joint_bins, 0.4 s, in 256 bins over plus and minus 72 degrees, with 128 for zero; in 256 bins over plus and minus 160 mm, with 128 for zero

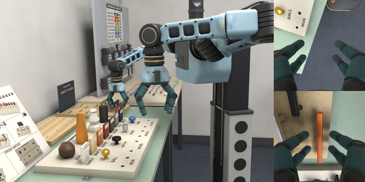R joints 68 83 -89 119 -103 73 58, 375 -348 855, 0 0 -100, -94 34 0, 41, tips 19 -28 131, 19 28 131, -19 28 131, -19 -27 131. L joints 49 109 -44 137 -77 85 -147, 303 361 1013, 0 0 -100, -100 0 0, 60, tips 18 38 131, 19 -38 131, -19 -38 131, -19 38 131. Torso joints 704. Base. Camera 464 1192 1238, -12 -97 -19, -99 13 -4

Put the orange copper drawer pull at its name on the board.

128 128 128 128 128 128 128 71 128 131 128 128 124 128 128 124 128 128 131 128 128 128 128 128 128 128 128 137 128 128 128 128 128 128 128 128 128 128 128 128 128 128 128 128
